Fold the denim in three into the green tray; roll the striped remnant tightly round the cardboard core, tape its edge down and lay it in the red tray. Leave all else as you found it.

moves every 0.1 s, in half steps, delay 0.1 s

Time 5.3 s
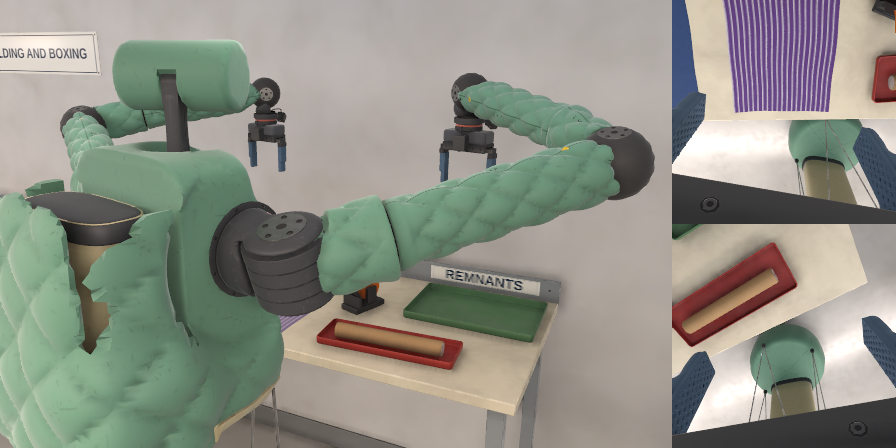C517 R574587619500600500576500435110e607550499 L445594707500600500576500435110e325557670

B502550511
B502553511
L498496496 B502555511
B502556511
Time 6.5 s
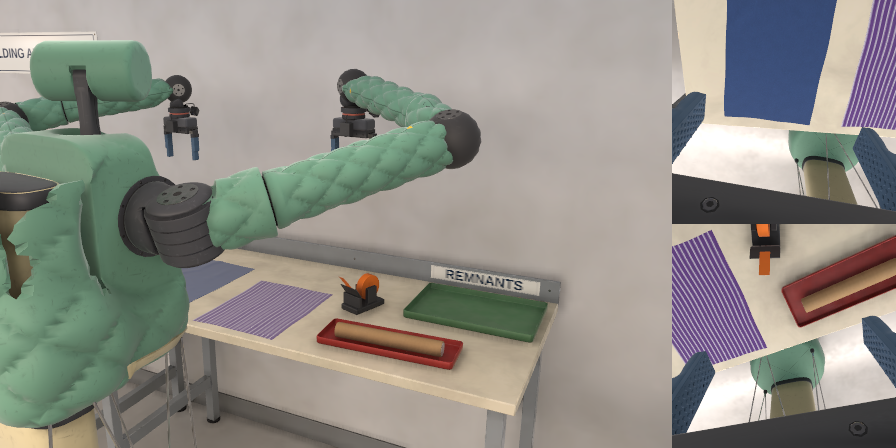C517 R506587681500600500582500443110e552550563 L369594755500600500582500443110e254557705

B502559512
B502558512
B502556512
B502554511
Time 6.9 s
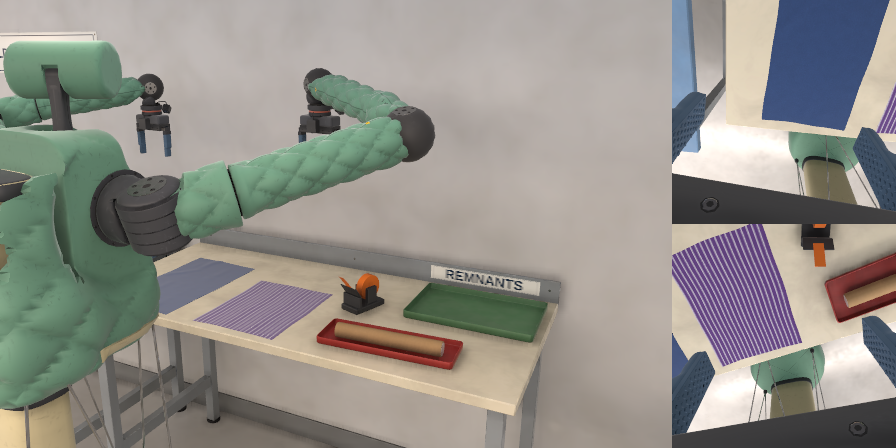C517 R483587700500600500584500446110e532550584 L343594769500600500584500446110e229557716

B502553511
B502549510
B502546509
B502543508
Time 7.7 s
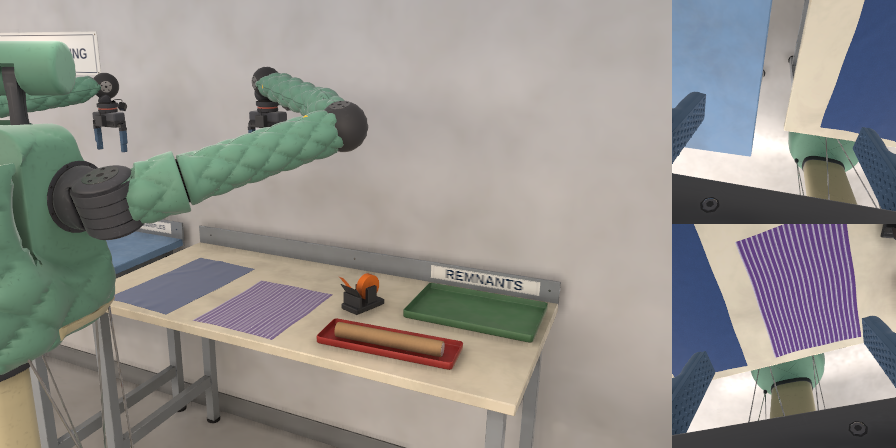C517 R447587726500600500586500450110e503550611 L304594788500600500586500450110e195557729

B501526505
B501522505
B501518504
B501513503
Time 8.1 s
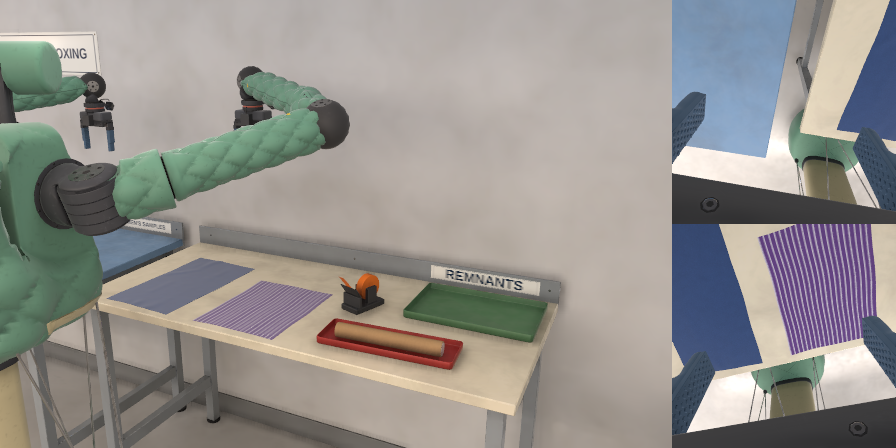C517 R436587733500600500587500451110e494550620 L292594794500600500587500451110e183557733

B500509501
hold
hold
hold
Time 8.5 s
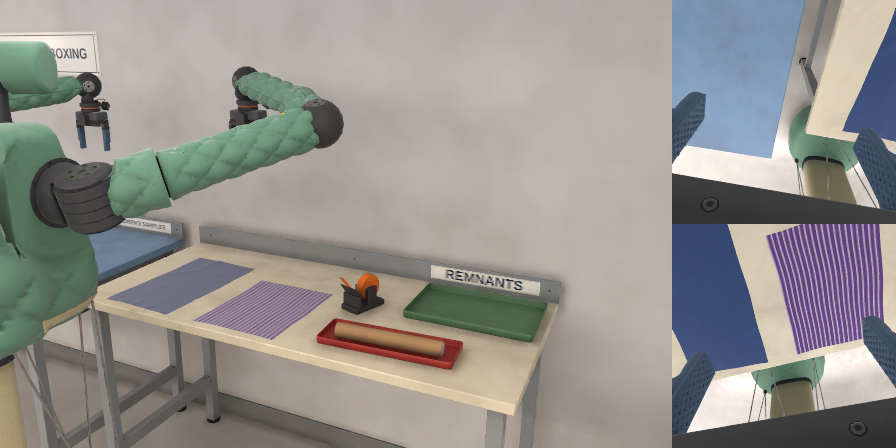C517 R433587735500600500587500451110e490550623 L289594795500600500587500451110e179557734

hold
hold
R496502496500502500494 L500502494500502500494
R481522482500514500500 L509520473500514500500
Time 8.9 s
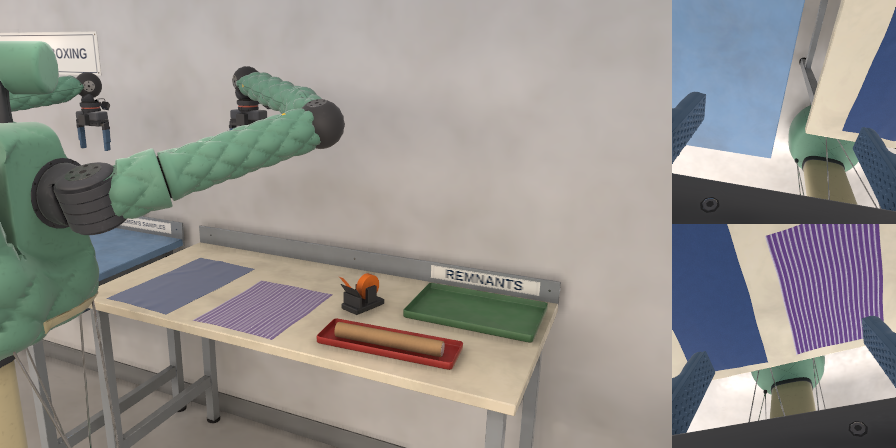C517 R433587735500600500587500451110e490550623 L289594795500600500587500451110e179557734

R465546467500528500492 L521540449500528500488
R458558457500536500500 L527552437500536500500
R458558457500536500494 L528552436500538500495
R455562457500538500500e503516503 L527556434500538500500
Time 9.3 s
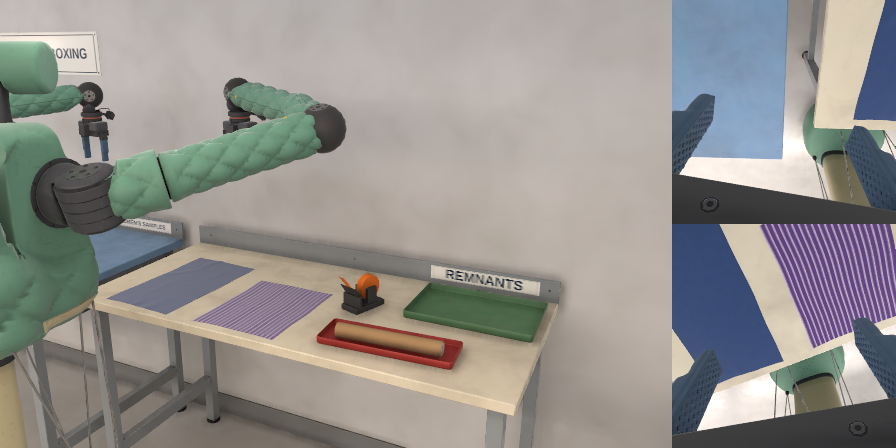C517 R425598728500600500574499433092e492554621 L293605784500600500574500432093e177561734

R455562460500538500495 L527554437500536500494e510506510
R454560461501536501500 L524556437500536500500
R455560460501536501494 L527552437500538500494
R457560459500536500500 L527554437499538499500
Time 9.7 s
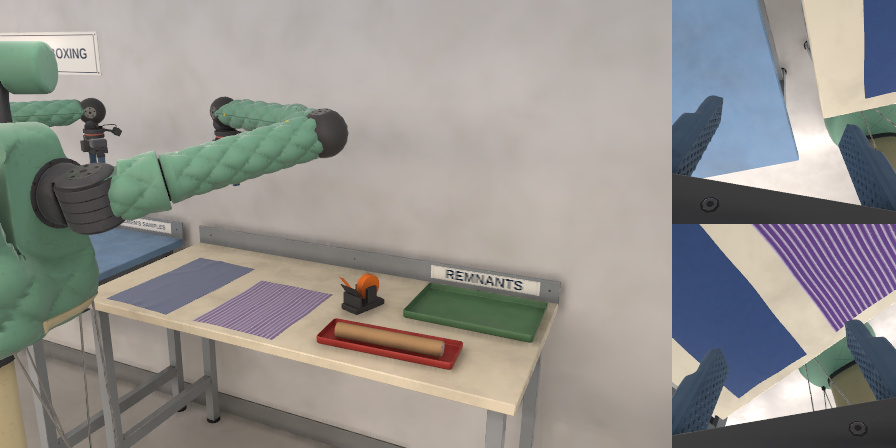C517 R416610722500600500556500417081e492556621 L298615773500600500556500417081e177563734

R457560459500536500494 L527554434499536499494
R454562459499536501500 L525554436500536500500
R455560460500538500494e498522517 L525554439500536500494
R455560460501536501500e496520518 L525552439500536500500e523504519
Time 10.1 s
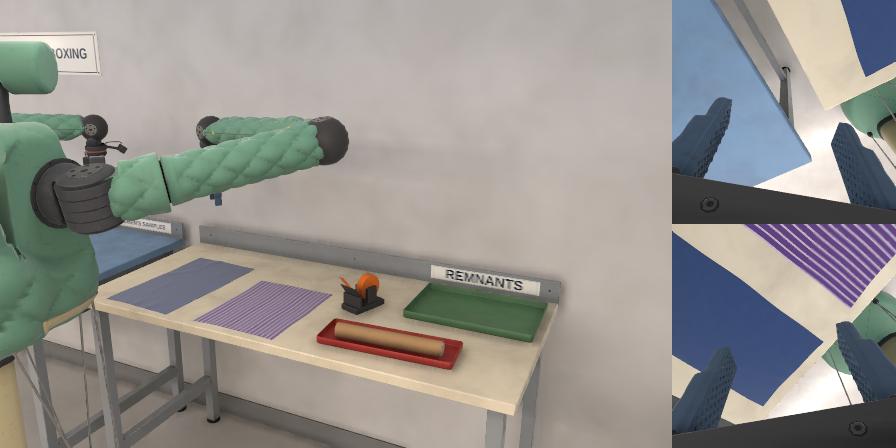C517 R407623714500600499532499405069e493560622 L303627760500600500532500405069e179566736

R454562459501536501494 L525556436500538500494e526502522
R454562459499538501500 L527554434500538500500
R455560460500538500494 L527554437499536499495
R455560460500536500500 L527554437499536499500
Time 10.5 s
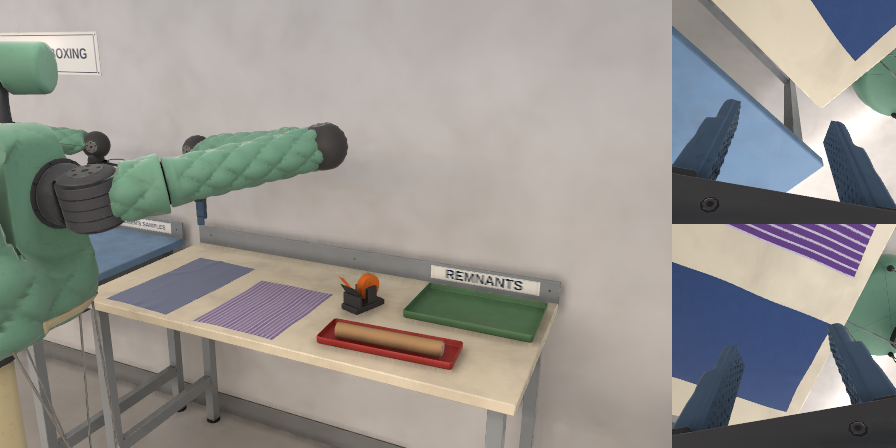C517 R396638705500600500502500400057e492566626 L309641746500600500503500400058e184568740

R454562459500536500495 L527556437500536500494
R454562459500536500500e489534531 L525556436500538500500
R455560460501536501494e488534530 L527554437500538500494
R455560460501536501500e488540530 L525554439501536499500
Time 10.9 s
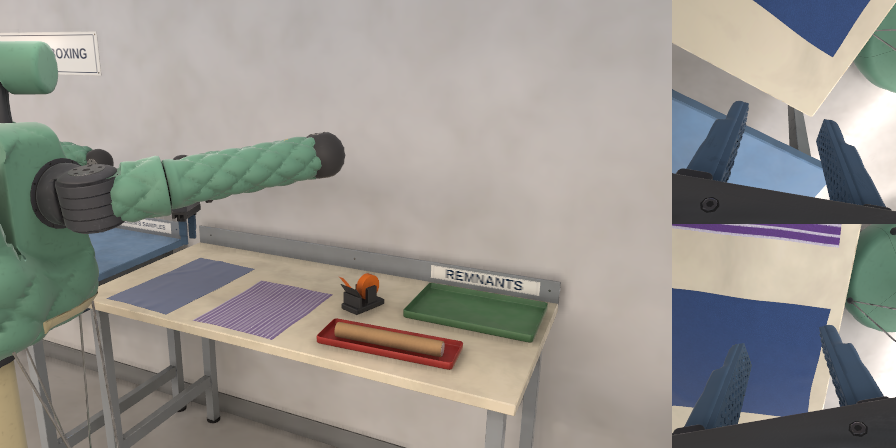C517 R387650699501600499480500402046e491570630 L313651735500600500479500402046e190570744

R457562461500536500497e484548534 L525558439500534500497
R457568467500530500500e483550539 L524564446499528499500e555520533
R458576477500522500500e481558540 L523570453499522499500
R460584487501514501500 L522580460500516500500
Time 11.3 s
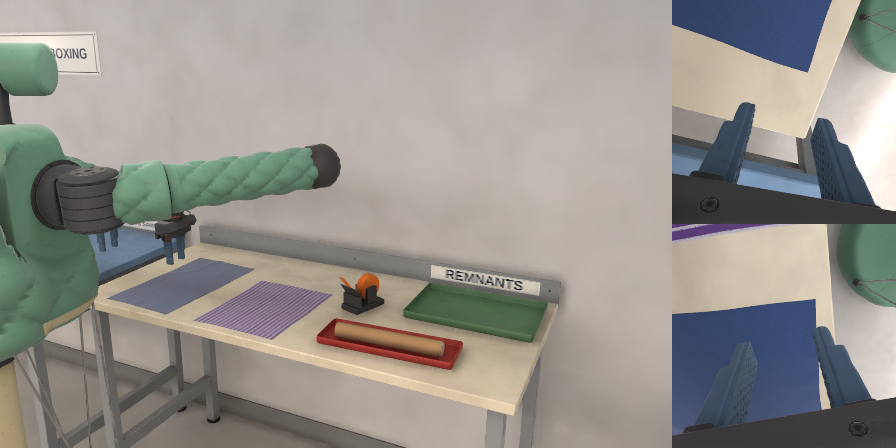C517 R377666692500600500456500410043e487581639 L319666723500600500456500410043e202575752

R460596492500508500500e471570545 L519592466500510500500
R462596499500504500500e468568545 L518596473
R466590504e470566537 L515590478
R477560501e483546520 L510560484
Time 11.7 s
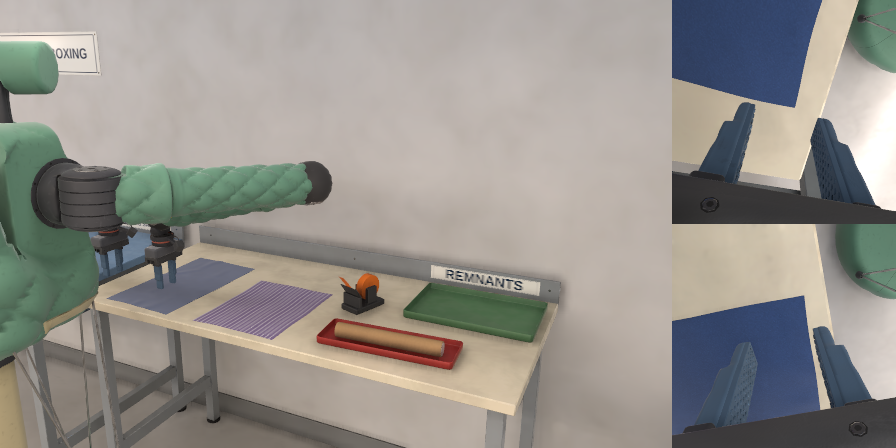C517 R370684692500600499453499412043e482592646 L322684718500600499452499412043e210582756

hold
R500498497 L501498496
hold
hold
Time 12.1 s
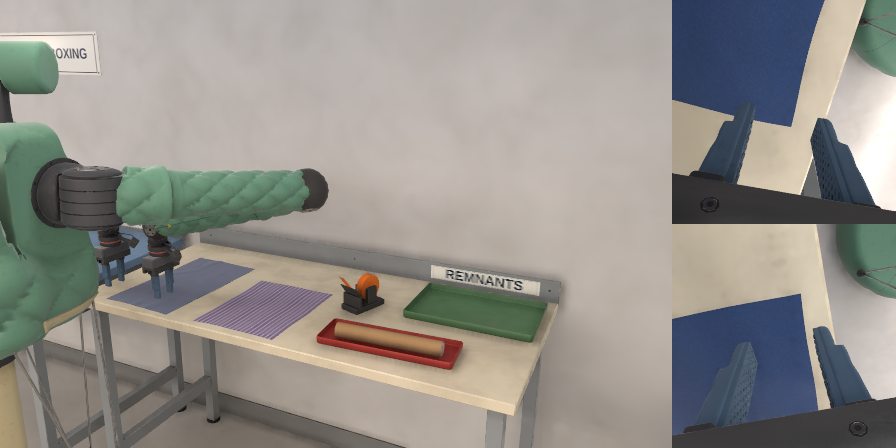C517 R368689692500600500453500412043e480597649 L323689716500600500452500412043e214587758

hold
L501496499
R500496497
L500494497
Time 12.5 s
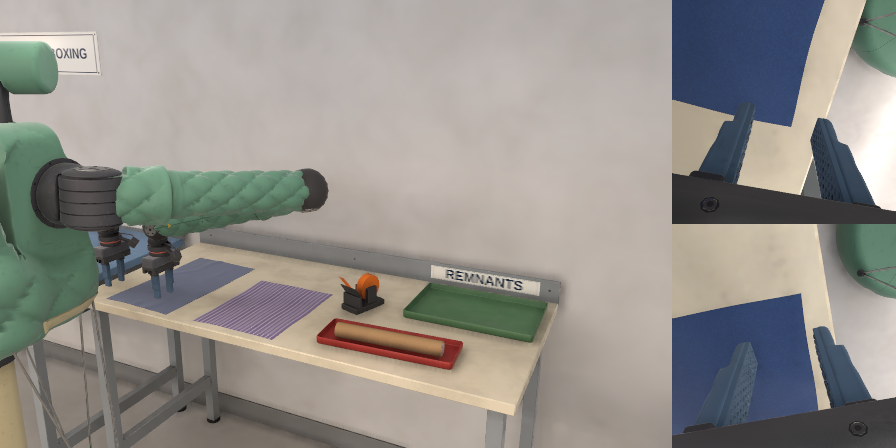C517 R368689692500600499453500412043e480597649 L323689717500600499452500412043e214587758

hold
hold
hold
R496524504501502501500 L504526504501502499500
